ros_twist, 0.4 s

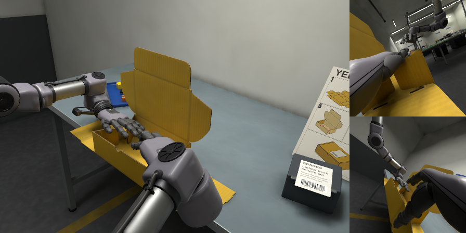R 364 -141 910, 24 60 -76, 29 71 64, 96, tips 15 -12 123, 26 102 125, 5 106 125, -16 106 122, -39 99 105. L 443 81 814, -25 -59 -77, -4 80 -60, 29, tips 57 -103 74, 30 -141 100, 5 -153 102, -20 -144 98, -45 -123 83. Base. Camera 21 -539 1317, 66 59 -47, 68 -73 4

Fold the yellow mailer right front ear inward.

right_twist: {linear: {x: 0.039, y: 0.012, z: -0.089}, angular: {x: 0.00, y: 0.00, z: 0.02}}
right_gripper: {position: 0.090}
right_thumb: {thumb_x: 0.000, thumb_y: 0.013, thumb_z: 0.004}
right_index: {index_x: -0.001, index_y: -0.005, index_z: 0.002}
right_middle: {middle_x: 0.000, middle_y: -0.005, middle_z: 0.001}
right_ring: {ring_x: 0.000, ring_y: -0.009, ring_z: 0.000}
right_little: {little_x: 0.001, little_y: -0.004, little_z: 0.004}
left_twist: {linear: {x: 0.001, y: 0.000, z: 0.003}, angular: {x: 0.00, y: 0.00, z: 0.00}}
left_gripper: {position: 0.029}
left_thumb: {thumb_x: -0.006, thumb_y: -0.001, thumb_z: 0.000}
left_index: {index_x: 0.000, index_y: 0.000, index_z: 0.000}
left_middle: {middle_x: 0.000, middle_y: 0.000, middle_z: 0.000}
left_ring: {ring_x: 0.000, ring_y: 0.000, ring_z: 0.000}
left_little: {little_x: 0.000, little_y: 0.001, little_z: 0.002}
cmd_vel: {linear: {x: 0.000, y: 0.000}, angular: {z: 0.000}}
